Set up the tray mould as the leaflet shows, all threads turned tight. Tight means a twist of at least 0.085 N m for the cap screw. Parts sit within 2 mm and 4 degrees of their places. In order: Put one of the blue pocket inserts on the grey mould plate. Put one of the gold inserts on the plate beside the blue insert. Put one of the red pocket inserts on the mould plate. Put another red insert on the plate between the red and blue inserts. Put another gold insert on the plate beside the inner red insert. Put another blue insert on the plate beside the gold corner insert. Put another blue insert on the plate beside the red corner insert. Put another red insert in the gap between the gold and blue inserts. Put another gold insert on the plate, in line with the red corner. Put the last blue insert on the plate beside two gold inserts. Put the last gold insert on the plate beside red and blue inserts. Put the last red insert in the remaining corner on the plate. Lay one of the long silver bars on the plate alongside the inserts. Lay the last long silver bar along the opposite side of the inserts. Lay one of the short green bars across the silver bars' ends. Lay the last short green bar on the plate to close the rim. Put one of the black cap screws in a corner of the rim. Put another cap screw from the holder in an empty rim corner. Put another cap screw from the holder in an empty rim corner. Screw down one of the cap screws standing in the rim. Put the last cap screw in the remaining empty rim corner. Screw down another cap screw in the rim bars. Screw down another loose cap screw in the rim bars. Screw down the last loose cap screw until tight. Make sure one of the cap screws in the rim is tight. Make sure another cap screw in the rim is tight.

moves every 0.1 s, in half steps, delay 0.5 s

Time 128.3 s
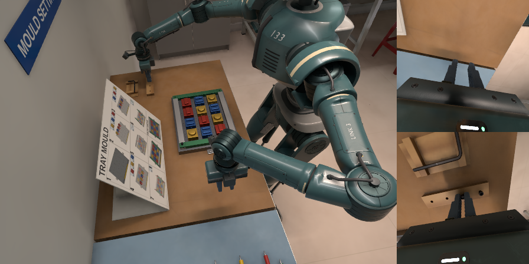C549 R423700516499600500483500599009e493629543 L508679351500600500599500517026e571614312

R529442467
R548448446
R565466429
R574482421500500497500
R579488417e502494504
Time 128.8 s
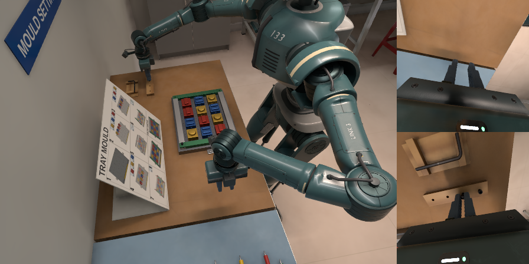C549 R424696515499600500483500599009e493627545 L508679351500600500599500517026e571614312

R576490417
R575492419
R566498427
R556504440
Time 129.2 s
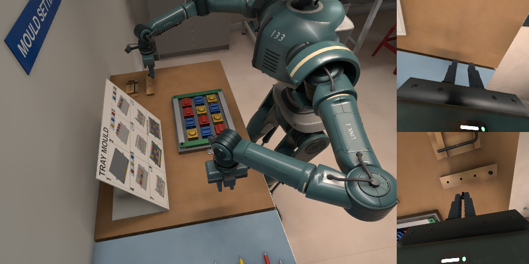C549 R436686502498600500483500599009e496624549 L508679351500600500599500517026e571615312

R539514457
R520524478
R506524492
R501514498
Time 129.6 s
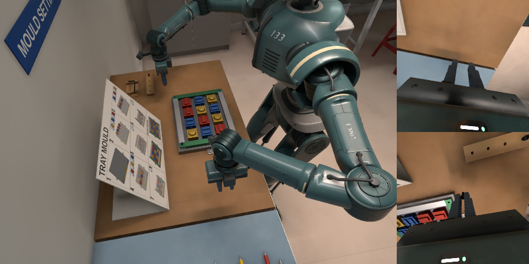C549 R454684483499600500483500599009e494624547 L508679351500600500599500517026e571614312

R500506500
hold
hold
hold
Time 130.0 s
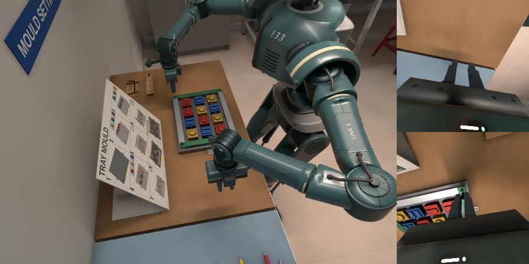C549 R460688477500600499484500599009e493627545 L508679351500600500599500516026e571614312

hold
hold
R500504500
R501508498
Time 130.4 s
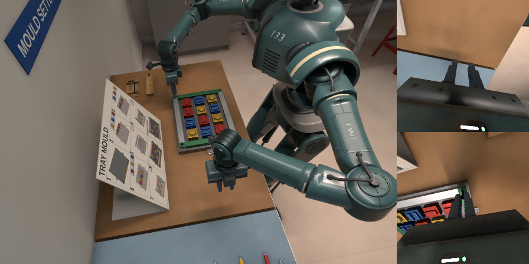C549 R460689477499600499483501599009e493627545 L508679351500600500599500517026e571614312

R500508497
R498506499
R500506500
R500508500
R500510500
R500512500
R500512500
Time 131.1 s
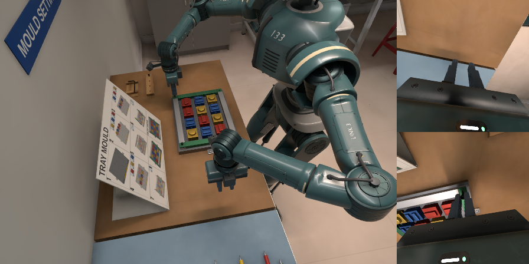C549 R460690477499600499483501599009e493628544 L508679351500600500599500517026e571614312

R500510500
R500510500
R500510500
R502508501
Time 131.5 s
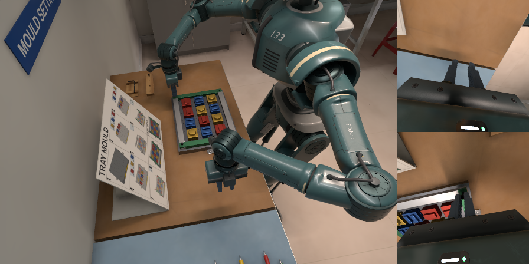C549 R460693477500600499483501599009e493629544 L508679351500600500599500517026e571614312

R500496500
hold
hold
hold
